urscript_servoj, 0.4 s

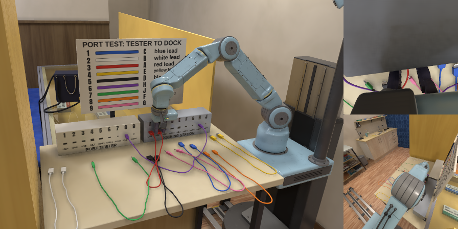R joints 20 39 23 87 -47 69 84, 623 -84 61, 0 -16 -99, -100 0 0, 22. Torso joints 428. Base. Camera 1057 973 599, -39 -84 -38, -91 41 5
servoj([0.3510, 0.6801, 0.4085, 1.5184, -0.8204, 1.2122, 1.4733])
rq_move(176)
set_torso([0.428])
set_base([0.000, 0.000, 0.0000])

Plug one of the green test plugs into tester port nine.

servoj([0.3447, 0.6750, 0.4077, 1.5025, -0.8198, 1.2355, 1.4607])
rq_move(177)
set_base([0.000, 0.000, -0.0006])
